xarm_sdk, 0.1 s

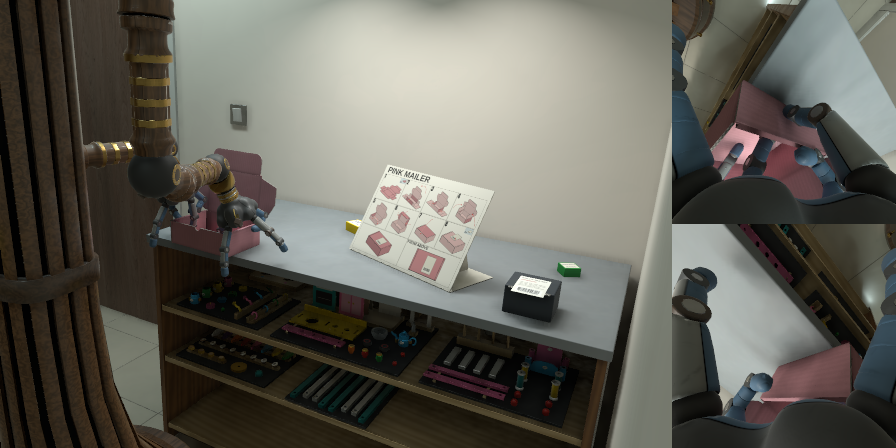R 541 -144 846, 35 -23 -91, 8 97 -21, 195, tips 0 -117 175, 140 0 160, -2 147 156, -34 0 124. L 556 141 857, 26 -4 -96, 11 99 -1, 4, tips 0 11 179, 141 0 160, 1 -12 179, -32 1 127. Base. Camera -820 -1173 1447, 84 46 -29, 49 -87 4
right.set_servo_cartesian([540.9, -143.9, 845.8, -166.9, 21.1, -179.9])
right.set_gripper_position(850)
right.move_thumb(0.0, -117.5, 175.1)
right.move_index(140.3, 0.1, 160.5)
right.move_middle(-2.0, 146.7, 155.9)
right.move_ring(-34.5, -0.4, 124.1)
left.set_servo_cartesian([555.6, 141.4, 857.3, -179.2, 15.4, 174.2])
left.set_gripper_position(16)
left.move_thumb(0.0, 11.2, 178.9)
left.move_index(140.6, 0.2, 160.3)
left.move_middle(0.8, -12.2, 178.9)
left.move_ring(-32.3, 1.1, 126.8)
base.move(0.0, 0.0, 0.0)

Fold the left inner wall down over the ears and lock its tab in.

right.set_servo_cartesian([537.3, -145.5, 834.5, -160.8, 19.7, -177.0])
right.move_thumb(0.0, -117.4, 175.1)
right.move_middle(5.3, 136.7, 163.9)
right.move_ring(-34.4, -0.3, 124.2)
left.set_servo_cartesian([551.5, 137.0, 834.5, -178.5, 12.4, 173.8])
left.set_gripper_position(2)
left.move_thumb(0.0, -0.3, 174.4)
left.move_middle(-0.1, 1.3, 172.1)
left.move_ring(-33.4, 0.8, 131.9)
base.move(0.1, 0.0, 0.0)
